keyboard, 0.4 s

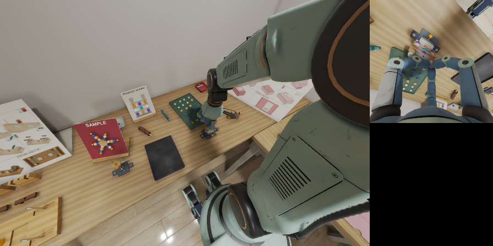R 116 497 342, 1 100 0, -84 0 -54, 7, tips 0 -11 132, 10 6 132, -10 6 133. Base. Head -28 55. Camera 605, 0 82 57, 100 0 0

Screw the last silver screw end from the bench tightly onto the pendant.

> i1 e48 x7 index -1 0 -1
